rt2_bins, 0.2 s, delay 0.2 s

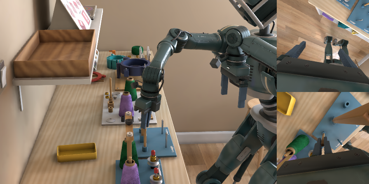R 543 56 125, 9 -11 -99, -78 -62 0, 9. L 307 286 301, 0 0 -100, 0 -100 0, 110. Base. Camera 962 1451 830, -25 -90 -36, -96 27 0

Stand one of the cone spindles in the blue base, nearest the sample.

0 128 128 127 128 128 128 254 128 128 128 128 128 128 0 128 128 128
